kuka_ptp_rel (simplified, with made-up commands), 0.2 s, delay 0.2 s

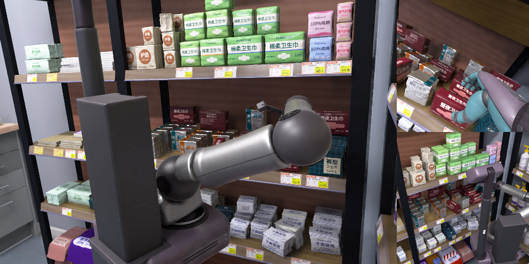R joints 83 65 98 113 -49 28 -1, 527 12 1014, 20 40 -89, 83 41 37, 69, tips 15 5 125, 21 89 126, 4 89 126, -12 89 121, -28 91 109. Torso joints 607. Base. Camera -391 -607 1330, 64 73 -25, 74 -67 -7

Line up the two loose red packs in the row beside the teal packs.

PTP_REL {A1 -1.20, A2 -1.29, A3 -2.19, A4 0.11, A5 -0.99, A6 -2.64, A7 1.68}
GRIP(68.8)
